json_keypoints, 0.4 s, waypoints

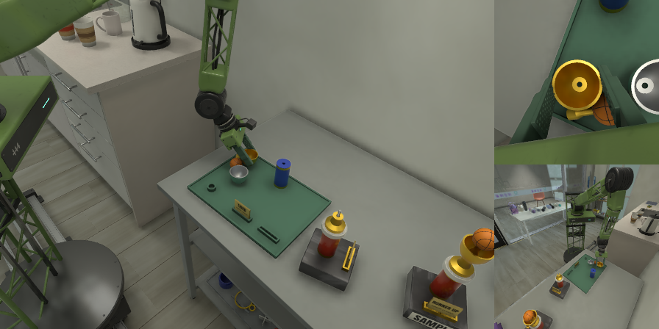R 767 117 39, 52 -13 -84, -25 -97 0, 56. Base. Camera 643 -708 766, 10 73 -67, 99 -10 4
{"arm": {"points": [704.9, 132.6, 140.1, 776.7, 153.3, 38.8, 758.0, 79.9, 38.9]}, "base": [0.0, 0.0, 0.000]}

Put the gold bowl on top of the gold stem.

{"arm": {"points": [709.1, 123.7, 175.1, 780.0, 140.0, 73.8, 762.8, 74.5, 73.9]}, "base": [0.4, -0.5, 0.000]}
